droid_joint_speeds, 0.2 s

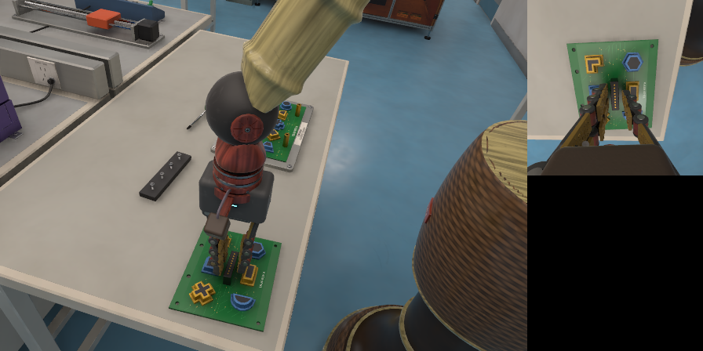R joints -36 28 35 88 0 30 111, 489 336 41, -1 0 -100, -97 -25 1, 23. Torso joints 261. Camera 335 660 531, 27 -71 -65, -90 -43 11

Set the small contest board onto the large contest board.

[0.00, 0.01, 0.01, 0.00, 0.00, -0.02, 0.00, 0.83, 0.000]
